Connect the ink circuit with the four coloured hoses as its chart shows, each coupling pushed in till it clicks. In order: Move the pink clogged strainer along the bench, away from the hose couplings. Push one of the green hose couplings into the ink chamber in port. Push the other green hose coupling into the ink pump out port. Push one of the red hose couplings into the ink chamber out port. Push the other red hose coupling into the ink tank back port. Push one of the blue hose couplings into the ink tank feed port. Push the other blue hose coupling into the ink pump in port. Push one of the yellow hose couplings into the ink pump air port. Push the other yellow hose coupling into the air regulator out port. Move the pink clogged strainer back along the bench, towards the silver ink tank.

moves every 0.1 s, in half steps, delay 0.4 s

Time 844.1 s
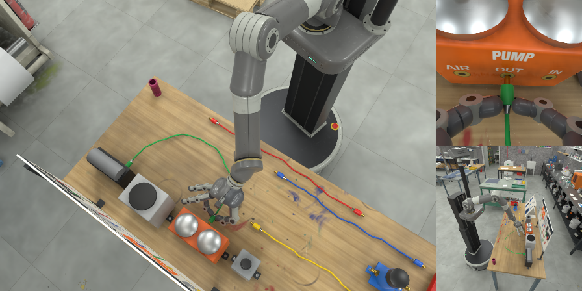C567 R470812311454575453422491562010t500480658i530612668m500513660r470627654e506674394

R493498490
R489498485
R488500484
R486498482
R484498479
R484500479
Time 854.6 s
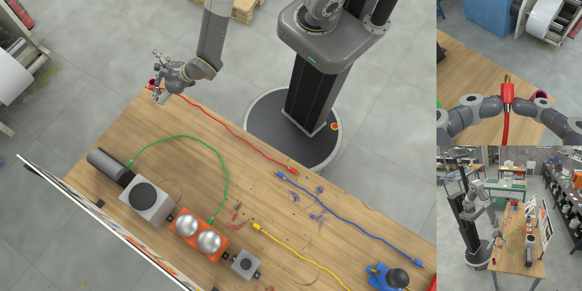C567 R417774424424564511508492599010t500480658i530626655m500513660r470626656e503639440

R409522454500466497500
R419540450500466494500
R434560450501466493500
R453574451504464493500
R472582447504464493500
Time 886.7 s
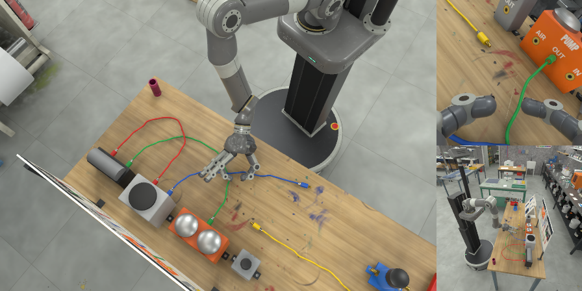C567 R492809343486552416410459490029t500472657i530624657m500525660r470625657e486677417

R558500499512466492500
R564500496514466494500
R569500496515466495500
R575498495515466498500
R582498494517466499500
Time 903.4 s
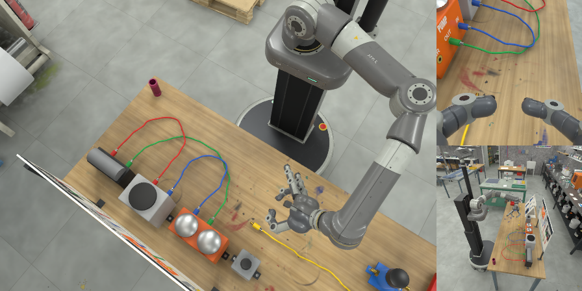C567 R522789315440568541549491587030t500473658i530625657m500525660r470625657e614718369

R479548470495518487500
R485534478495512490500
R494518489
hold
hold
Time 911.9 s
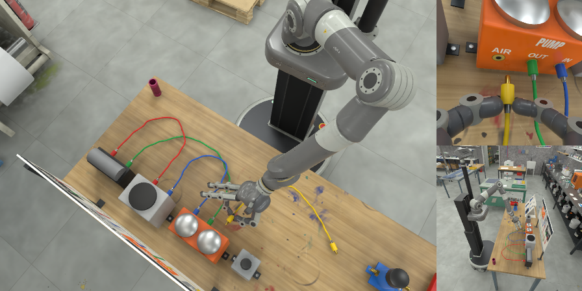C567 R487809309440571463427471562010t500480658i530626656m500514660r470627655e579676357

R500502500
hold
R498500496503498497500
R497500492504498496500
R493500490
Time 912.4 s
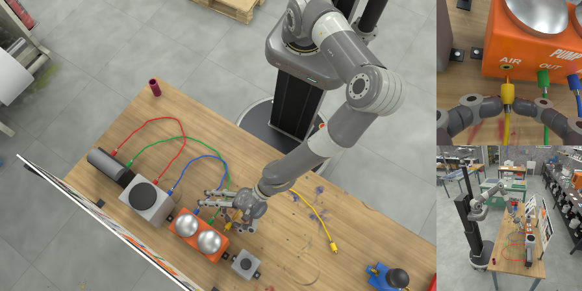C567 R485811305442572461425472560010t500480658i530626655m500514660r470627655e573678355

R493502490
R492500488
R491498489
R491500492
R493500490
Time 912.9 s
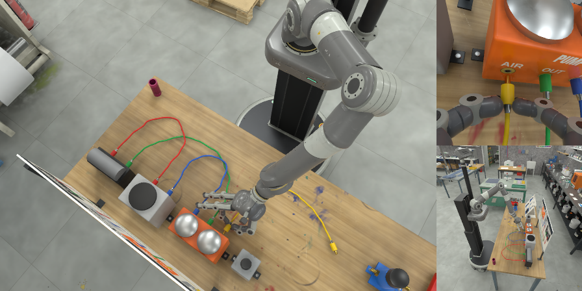C567 R484812303444573462424472559010t500480658i530626655m500514660r470627655e570677354

hold
hold
R493500490
R489500485
R488500484
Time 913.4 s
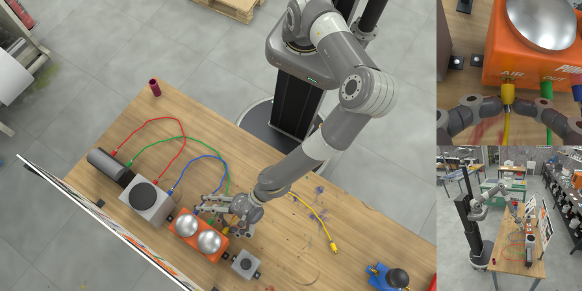C567 R483812301444573462424472559010t500481658i530626655m500514660r470627655e569678354

R486498482
R486500479
R485500478
hold
R489498485
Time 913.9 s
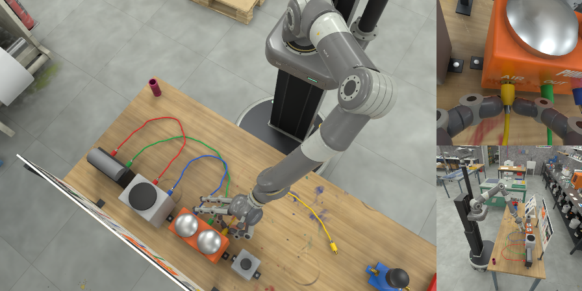C567 R482812300444574462424472559010t500481658i530626655m500514660r470627655e568679353

hold
hold
R494498492t500510494m500484491
R499498499t500499500m500499500
R500498500t500498500m500501500
R503496500t500497500m500503500
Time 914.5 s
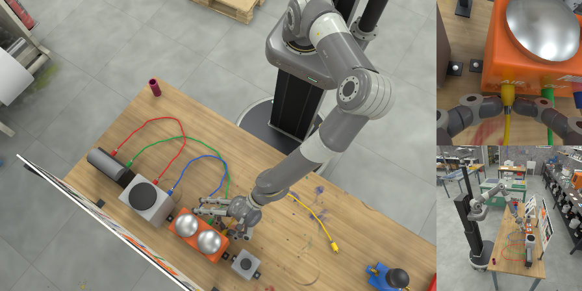C567 R481812299444574462424472559010t500481657i530626655m500514660r470627655e568680353

R514486502499498499500t500496500m500504500
R531476507496494499500t500493500m500509500r500499501
R558474507492486500500t500495500i500499501m500509500
R582478502487478499500r500498502e514462521
R599490496486472498500i500499501
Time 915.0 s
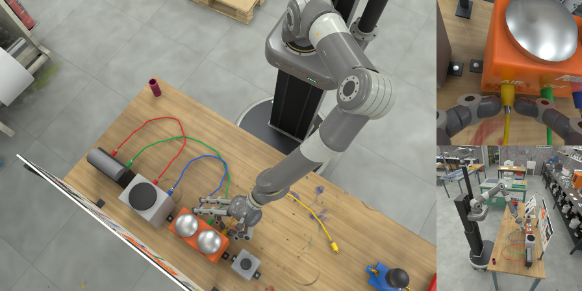C567 R481811299444573462424473559015t500478658i530626655m500516660r470627655e568679353

R606498491484468496500i500499501
R604502490486466495500
R604504490488466495500e504494504
R606506488494464495500e507496504
R607506490497462494500e503494503
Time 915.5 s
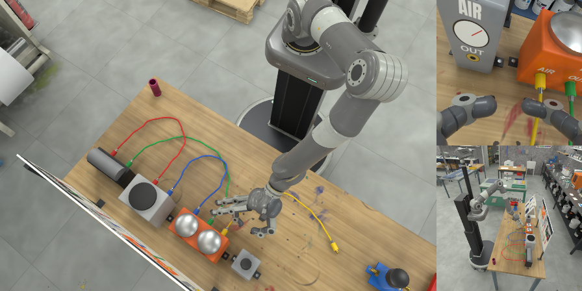C567 R502806299454569445414479546029t500473657i530626656m500525660r470625656e571669358

R604506490500464494500e502492504
R603506488504464496500e502490507
R606506488507462495500e503488508
R604504490508464497500e506488508
R600504489508466497500e507490507
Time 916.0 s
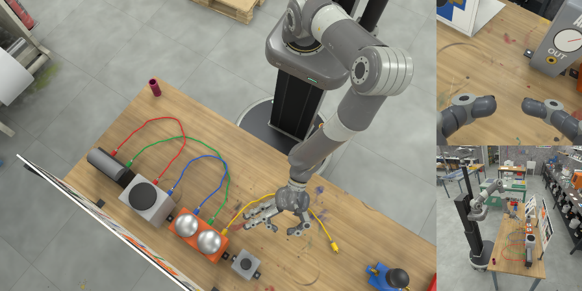C567 R532807296478566429402485516030t500472658i530625657m500525660r470625657e573667360

R592504489510468498500e505492507
R573504491508476500500e503494506
R551502495506484500500e500496503
R528500499504490498500e497498500
R507500498501496499500
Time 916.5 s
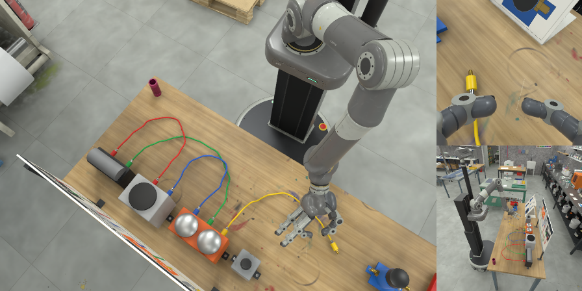C567 R561808293504571430402488483030t500472658i530625657m500525660r470625657e576664362

hold
R499500501
hold
hold
hold
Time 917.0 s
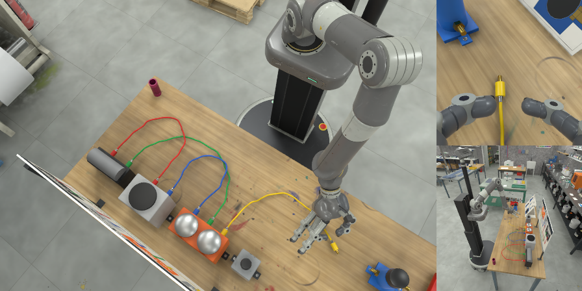C567 R571809292511574434405489472030t500472658i530625657m500525660r470625657e577663363

R500500500
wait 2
R505514491
R511530483500502500500
R510542480
R509544481500502500500
R505538488
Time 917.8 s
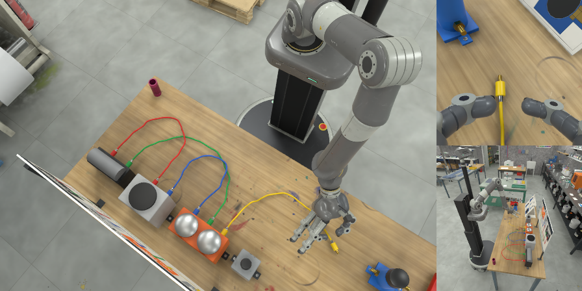C567 R571809292511574434405489472030t500472658i530625657m500525660r470625657e576663363

R504528496e514530491
R501520499
R500514500
R496510502500502500500
R497504503
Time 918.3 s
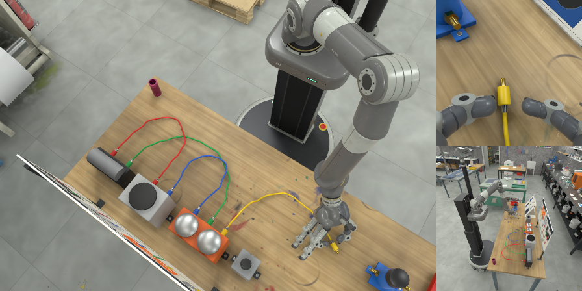C567 R574819287510574434404489473030t500472658i530625657m500525660r470625657e578673358

R499504501t500500501
hold
Rt500504501m500496500
Rm500495500
Rt500504501m500495500
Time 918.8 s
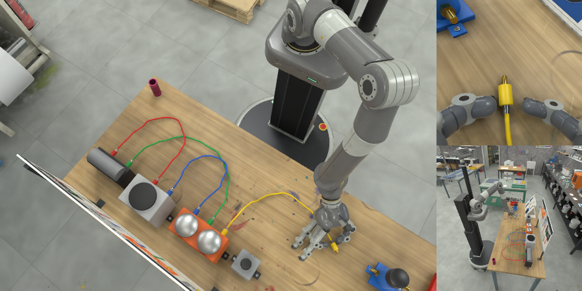C567 R574822287510574433404489474029t500473657i530625657m500525660r470625657e580676357

Rt500503501m500495500
Rt500503501m500495500
Rm500495500
Rt500503500m500495500
Rt500504500m500495500
Rt500499500m500499500
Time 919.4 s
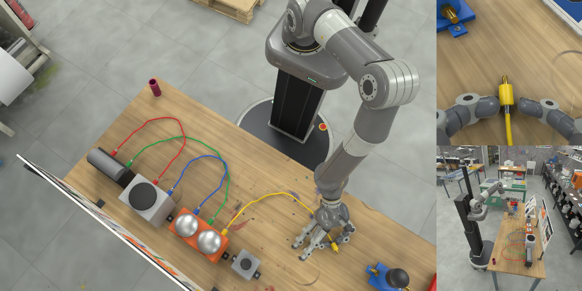C567 R574822287510574433404489474019t500477658i530625657m500520660r470625657e580676358

Rt500506496i500498502m500489493r500496503
Rt500513492i500494505m500478485r500493506
Rt500518489i500491508m500472480r500493506
Ri500492506r500492506
Rt500520488i500492506m500471480r500492506
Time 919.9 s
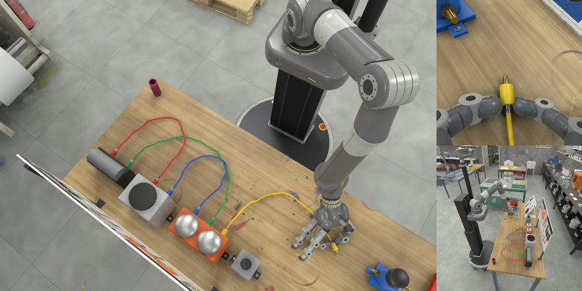C567 R574822287510574433404489474012t500479658i530625657m500515661r470625657e580676358

Ri500492506m500471481r500492506
Ri500492505r500492506
Ri500492505m500471480
Ri500509493m500471479r500506495
Ri500516488r500511490
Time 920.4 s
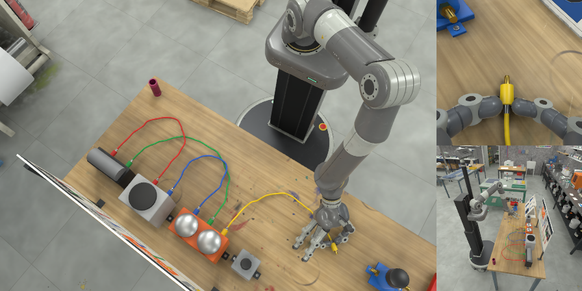C567 R574822287509574433404488474010t500480658i530614665m500513659r470621660e580676358

Ri500516488r500512489
Ri500511491r500506494
Rr500498502
Rr500495505
hold
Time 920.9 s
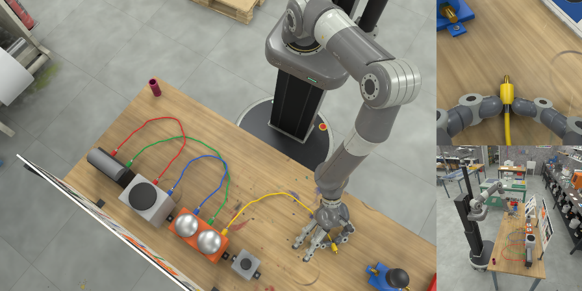C567 R574822287509574433404488474010t500480658i530615664m500513660r470625657e581676358

hold
hold
hold
R490488502500504500500
R479474502500510500500
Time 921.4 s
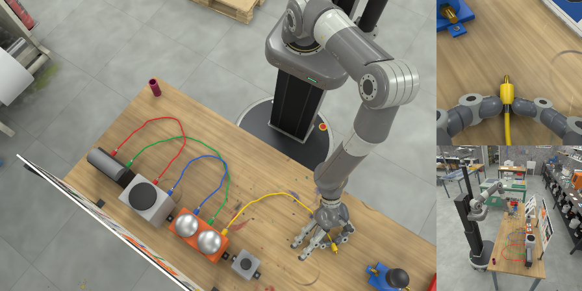C567 R574822287510574433404489474010t500480658i530626656m500513660r470627655e580676358

R458466505497518500500
R441470508496526502500
R430478509496532502500e515488511
R425484507496534502500e519496509
R421488509497534503500
R418490509497536506500
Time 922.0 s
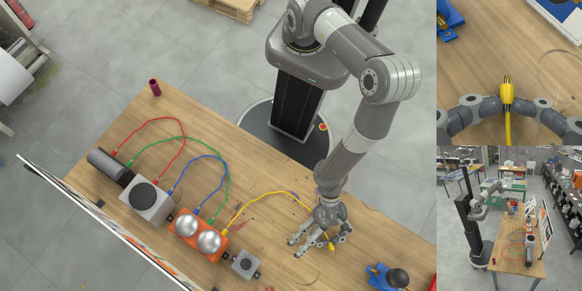C567 R569817288505573432402489481010t500480658i530626656m500513660r470626656e579672359

R415492509500534508500
R414494508503532511500e536518506
R414494505506532514500e546526507
R418496504506534514500
R426498500508534512500
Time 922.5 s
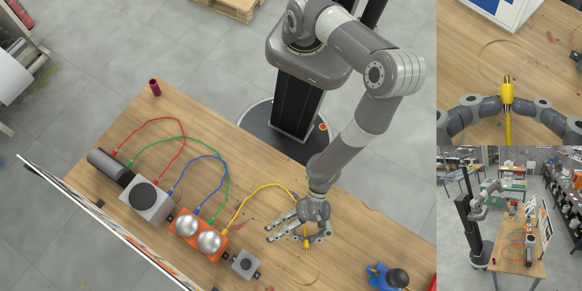C567 R547813290482571432402487513010t500480658i530626656m500513660r470626656e582670361

R433498496509534508500
R443496491506532505500
R453496486503528503500
R464498480503520503500
R474500479501512501500
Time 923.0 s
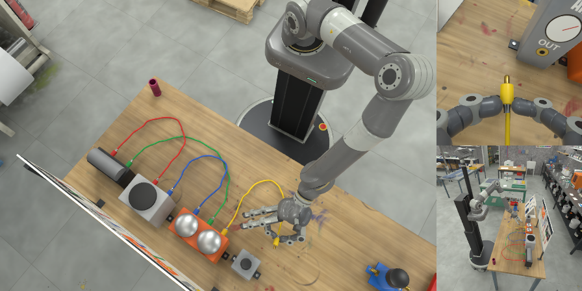C567 R523812292455571446412476541010t500480658i530626656m500513660r470626656e591677362

R485500486501506501500
hold
hold
R498500496500502500500
R494500492501504499500
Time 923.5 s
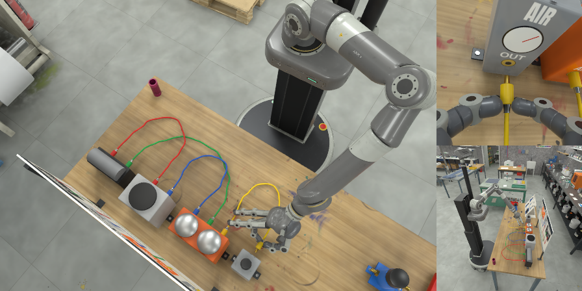C567 R511811288443572460424473559010t500480658i530626656m500513660r470626656e601691362

R493500490
R491498489501500499500
R491498489
R491500489
R493500490
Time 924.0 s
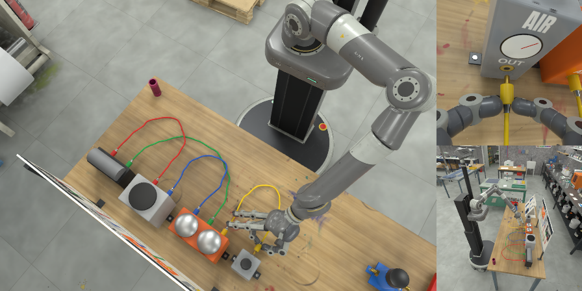C567 R510811286442572462425472561010t500480658i530626656m500513660r470626656e602694362

R494500492
hold
R494498495
R496498496
hold
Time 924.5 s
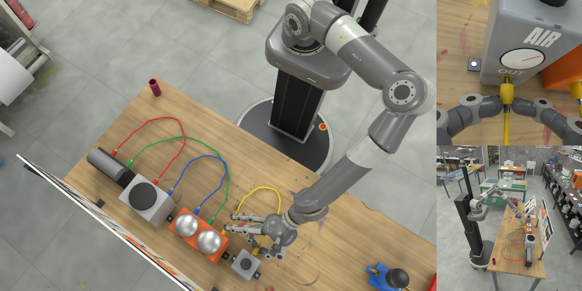C567 R508811283443573463425473560010t500480658i530626656m500513660r470626656e600695361

R496500496
R493500490
R488498486
R487500485
R485498484
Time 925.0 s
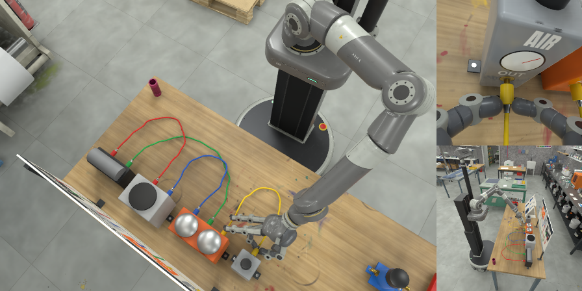C567 R507811283443573463425473560010t500480658i530626656m500513660r470626656e600695361

R484498482
R484498479
hold
hold
R490498488
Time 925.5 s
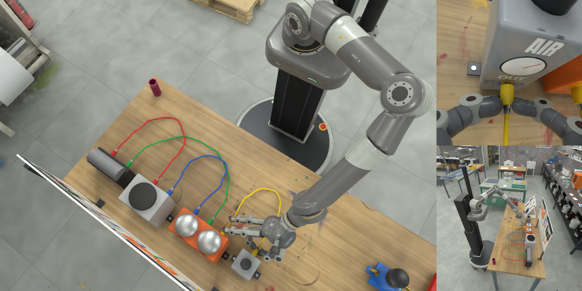C567 R507811282443573463425473560010t500480658i530626656m500513660r470626656e599696360

hold
Rt500515491m500477485
R494498495t500505497m500491496
R499498501t500499500m500500501
R500496503t500498500m500502500
R500494503t500497500m500504500
R498484511t500496500m500505500
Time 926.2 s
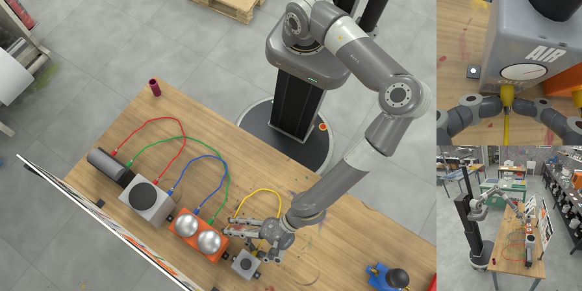C567 R506812281443573463425473560010t500480658i530626656m500513660r470626656e598697359

R495474526499498499500t500488500i500499501m500513500
R482466546496496496500t500480503m500520502r500499501
R470464559494494495500t500483507m500519506e415386498
R460466567493492493500t500491505m500512505e387386502
R455470573491492492500t500498502e364392509
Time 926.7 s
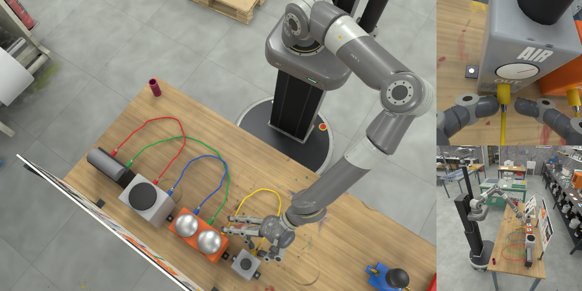C567 R506809283443573462425473560020t500475658i530626656m500518660r470626656e598694360

R448472577491490492500
R444474579491490492500t500501500
R441478582491490492500
R440482586491488492500e373454535
R437484589491488492500e380466539
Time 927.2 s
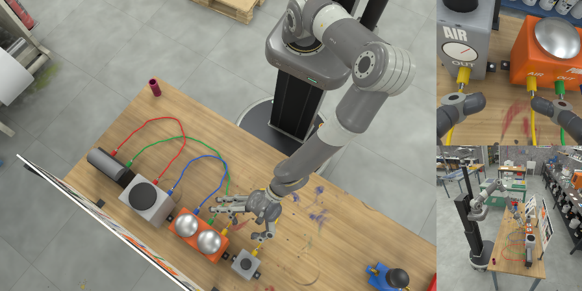C567 R496800300449573453420480557056t500458664i530625657m500538666r470625656e574666361

R437486589491490492500e386474542
R439488590493490493500e393482543
R439492590494488495500e400490544
R439494593494488497500e406500544
R439496593494490497500e411506543
